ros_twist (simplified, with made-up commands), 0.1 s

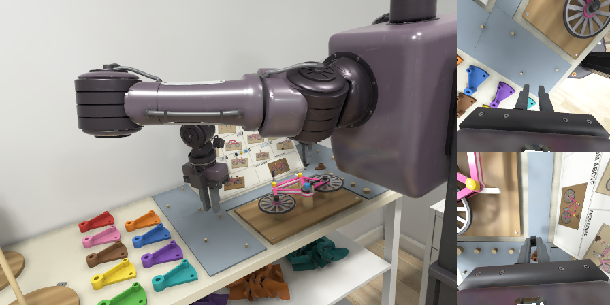R 526 -176 870, 0 0 -100, 100 4 0, 11. L 390 280 930, 0 0 -100, -89 -45 0, 19. Base. Camera -305 587 1376, 81 -44 -37, -52 -84 -13

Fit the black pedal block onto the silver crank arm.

right_twist: {linear: {x: -0.155, y: 0.122, z: 0.139}, angular: {x: 0.00, y: -0.02, z: -0.03}}
right_gripper: {position: 0.001}
left_twist: {linear: {x: 0.000, y: 0.000, z: 0.000}, angular: {x: 0.00, y: 0.00, z: 0.00}}
left_gripper: {position: 0.019}
cmd_vel: {linear: {x: 0.000, y: 0.000}, angular: {z: 0.00}}
